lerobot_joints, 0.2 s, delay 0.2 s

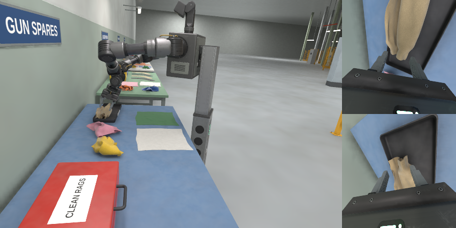R joints 79 -9 -113 54 -50 -12 43, 636 52 888, 35 13 -93, -86 -33 -38, 58. L joints 85 24 -120 98 -60 -31 94, 552 233 889, 35 14 -93, -86 -34 -37, 60. Torso joints 847. Base. Camera -291 1475 1351, 26 -91 -32, -95 -30 7
{"right_j1.pos": 78.6, "right_j2.pos": -9.1, "right_j3.pos": -113.2, "right_j4.pos": 53.6, "right_j5.pos": -50.2, "right_j6.pos": -12.5, "right_j7.pos": 43.4, "right_grip.pos": 53, "left_j1.pos": 84.6, "left_j2.pos": 24.4, "left_j3.pos": -120.1, "left_j4.pos": 98.3, "left_j5.pos": -60.3, "left_j6.pos": -31.2, "left_j7.pos": 94.5, "left_grip.pos": 55, "t1.pos": 847.0, "forward.pos": 0.0, "left.pos": 0.0, "turn_left.pos": 0.0}

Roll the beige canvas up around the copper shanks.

{"right_j1.pos": 80.7, "right_j2.pos": -5.2, "right_j3.pos": -113.3, "right_j4.pos": 57.8, "right_j5.pos": -50.9, "right_j6.pos": -9.2, "right_j7.pos": 42.5, "right_grip.pos": 50, "left_j1.pos": 84.4, "left_j2.pos": 21.9, "left_j3.pos": -118.3, "left_j4.pos": 92.4, "left_j5.pos": -60.7, "left_j6.pos": -24.8, "left_j7.pos": 92.7, "left_grip.pos": 30, "t1.pos": 846.4, "forward.pos": 0.0, "left.pos": 0.0, "turn_left.pos": 0.0}
